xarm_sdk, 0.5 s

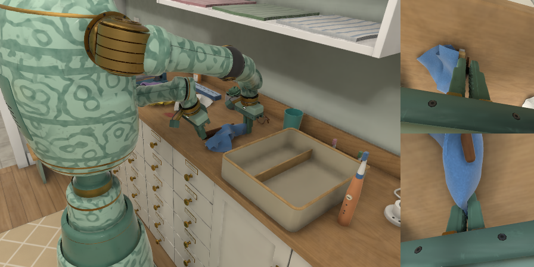R 595 -97 14, 9 0 -100, 0 100 0, 4. L 381 -81 51, 40 3 -92, 0 100 3, 7. Base. Camera -200 -851 600, 52 70 -49, 81 -58 3
right.set_servo_cartesian([595.1, -97.3, 14.1, 179.9, 5.0, -180.0])
right.set_gripper_position(34)
left.set_servo_cartesian([380.7, -81.3, 50.7, 178.1, 23.6, 179.0])
left.set_gripper_position(53)
base.move(0.0, 0.0, 0.0)

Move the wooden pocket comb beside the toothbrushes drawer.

right.set_servo_cartesian([595.3, -97.4, 13.1, 179.9, 5.2, -180.0])
right.set_gripper_position(32)
left.set_servo_cartesian([367.6, -79.4, 51.7, 178.0, 23.6, 178.9])
left.set_gripper_position(35)
base.move(0.0, 0.1, 0.0)
